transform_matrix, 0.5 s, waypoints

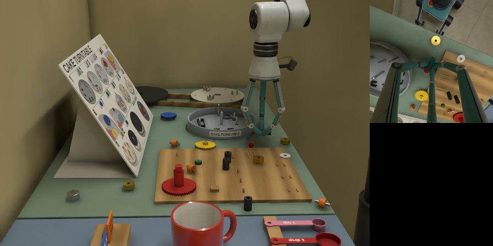R 391 122 42, 0 0 -100, 1 100 0, 8, tips 0 -16 199, 5 6 197, -5 6 197. Base. Camera 442 1190 459, 13 -93 -35, -99 -14 -1
matrix: -1.000 0.013 -0.004 0.391 0.013 1.000 0.003 0.122 0.004 0.003 -1.000 0.042; gripper: 0.008; thumb: 0.000 -0.016 0.199; index: 0.005 0.006 0.197; middle: -0.005 0.006 0.197
base: 0.000 0.000 0.000

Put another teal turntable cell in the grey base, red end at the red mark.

matrix: -0.825 0.566 0.005 0.470 0.565 0.824 -0.052 0.062 -0.034 -0.040 -0.999 0.072; gripper: 0.000; thumb: 0.000 -0.004 0.195; index: -0.004 -0.003 0.193; middle: 0.005 -0.002 0.192
base: -0.001 0.000 0.000
